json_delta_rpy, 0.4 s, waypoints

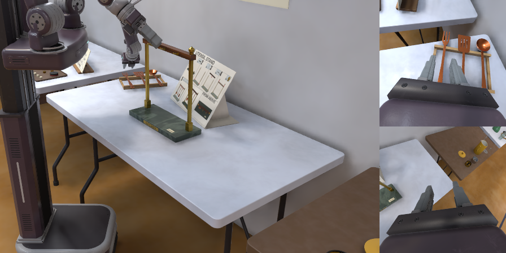R 459 -306 1263, 73 -23 -64, 6 -91 40, 48. L 257 643 886, -23 71 -67, 96 28 -3, 36. Base. Camera 513 -1744 1622, 4 90 -42, 100 -3 3

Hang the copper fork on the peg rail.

{"right": {"position": {"x": 0.8, "y": -0.7, "z": -0.5}, "rotation": {"roll": 0.0, "pitch": 0.2, "yaw": 0.0}}, "left": {"position": {"x": 0.3, "y": -0.6, "z": 0.4}, "rotation": {"roll": 0.1, "pitch": 0.1, "yaw": 0.0}}, "base": {"forward": -44.1, "left": 55.4, "turn_left": -6.3}}
